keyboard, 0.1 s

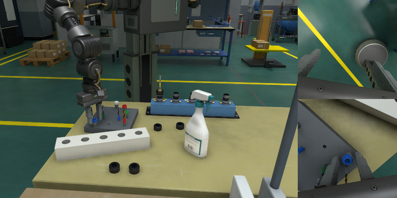R -217 443 830, 0 100 0, -67 0 -74, 34. L 648 62 1520, 0 100 0, -79 0 -61, 110. Base. Camera 503, 0 39 92, 100 0 0

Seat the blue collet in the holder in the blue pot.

R> x23
